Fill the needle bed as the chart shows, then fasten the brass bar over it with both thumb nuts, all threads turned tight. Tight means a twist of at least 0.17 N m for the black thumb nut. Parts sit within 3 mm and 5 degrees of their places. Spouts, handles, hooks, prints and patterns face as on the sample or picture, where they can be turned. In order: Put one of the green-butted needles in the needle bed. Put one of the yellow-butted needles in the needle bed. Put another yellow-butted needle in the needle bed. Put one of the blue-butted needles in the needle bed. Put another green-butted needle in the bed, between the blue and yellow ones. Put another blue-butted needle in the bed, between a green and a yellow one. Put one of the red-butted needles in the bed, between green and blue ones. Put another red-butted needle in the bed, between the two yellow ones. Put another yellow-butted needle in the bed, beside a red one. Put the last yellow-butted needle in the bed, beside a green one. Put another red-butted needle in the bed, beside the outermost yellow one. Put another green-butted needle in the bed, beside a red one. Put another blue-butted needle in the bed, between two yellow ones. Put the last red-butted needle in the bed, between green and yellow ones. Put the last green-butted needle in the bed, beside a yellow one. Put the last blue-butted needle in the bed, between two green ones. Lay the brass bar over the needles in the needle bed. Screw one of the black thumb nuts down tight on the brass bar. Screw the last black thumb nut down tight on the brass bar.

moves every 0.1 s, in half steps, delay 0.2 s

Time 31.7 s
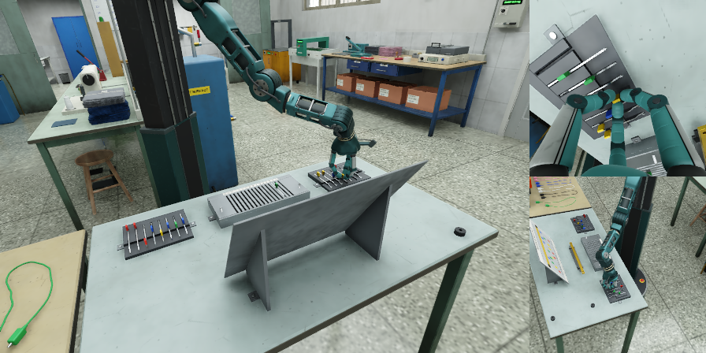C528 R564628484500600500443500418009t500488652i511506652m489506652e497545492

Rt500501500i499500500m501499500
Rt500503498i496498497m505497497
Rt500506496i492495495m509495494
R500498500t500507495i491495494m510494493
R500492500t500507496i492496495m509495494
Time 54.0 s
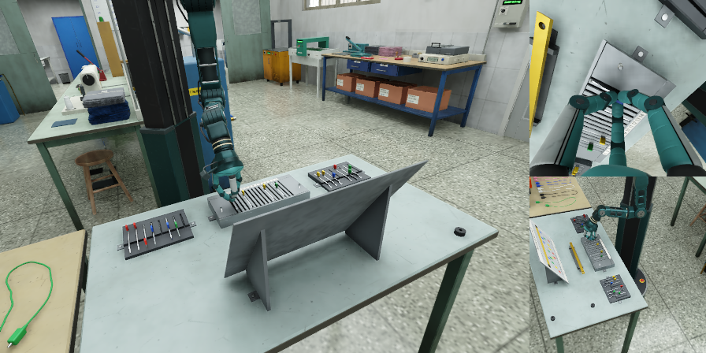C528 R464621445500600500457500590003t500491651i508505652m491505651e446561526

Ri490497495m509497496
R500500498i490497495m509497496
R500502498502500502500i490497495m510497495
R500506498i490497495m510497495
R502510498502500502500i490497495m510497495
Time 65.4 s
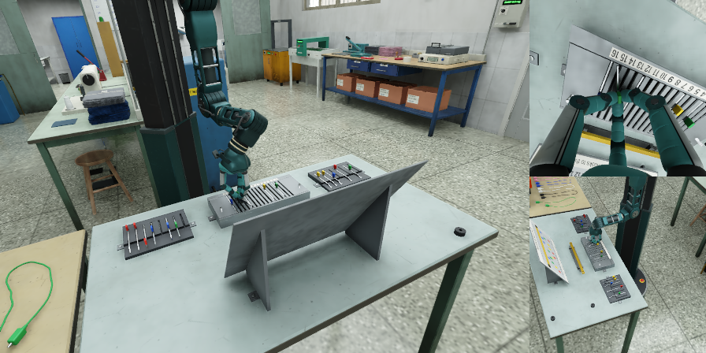C528 R469623452499600498595502531003t500492651i510506652m493504651e448562512

Ri493493496m506497497
R498498502i494493496
R498494500502502500500i493493495
R500494498502506498500t500503499i494493496m504498498
R499494496503512495500t500502500i495494497m503499499
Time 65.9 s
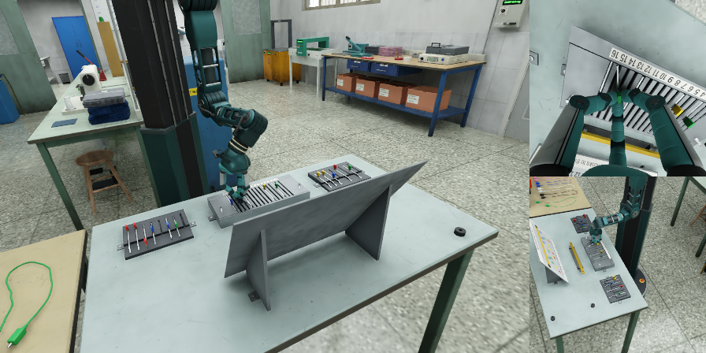C528 R469623452499600498595502532002t500492651i510506652m494503651e448562512

R499496496505520493500i495494497m503499498
R499498496507526493500i496494497m503499498
R497500494507530493500i496494497m503499498
R497500494506530491500i496494497m503499499
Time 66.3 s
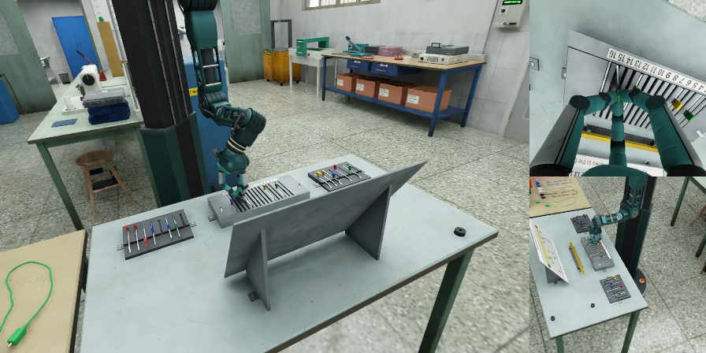C528 R469622452502600500597498523002t500491652i510506652m494504651e449562510

R499500494506528491500t500503498i496494497m503500499
R499500496507526493500i496494497m503500499
R498500498505520495500i496494497m503500498
R498500498503514495500i496494497m503500499
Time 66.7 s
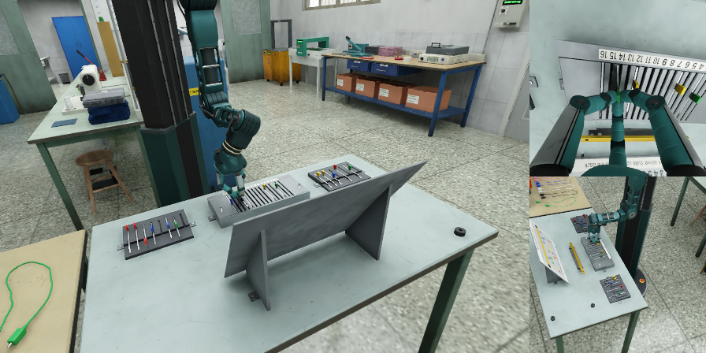C528 R469622451509600504600491502002t500491652i510506652m494504651e450562507

Ri496494497m503500499
Ri496494497m503500499
Ri496494497m503500498
Ri495494497m503500498
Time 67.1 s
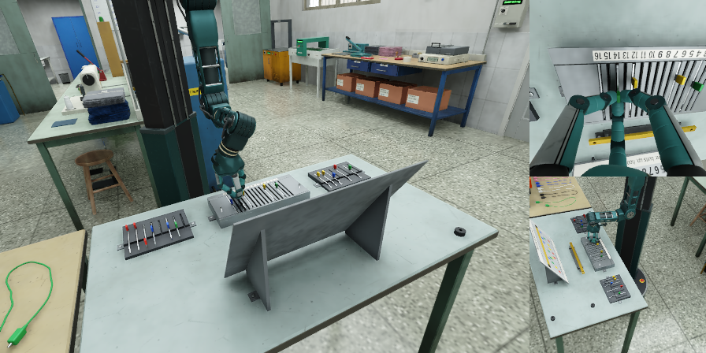C528 R469622450513599505599488491002t500491651i510506652m494504651e451562505

Ri495494497m503500498
Ri495494497m503500499
Ri495494497m503500499
R500500502494502503500i495494497m504500499
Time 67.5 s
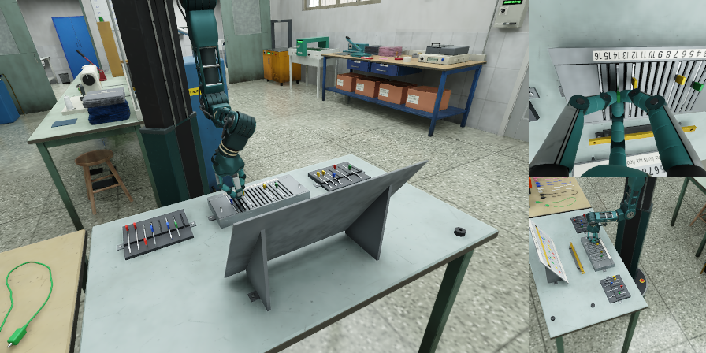C528 R469622450512599505599488491002t500491651i510506652m494504651e451562505

R500502502491504506500i495494496m504499498
R500506502495502505500i495493496m504499498
R502508500501500504500i495493496m504499498
R502510498503500504500i495493496m504499498
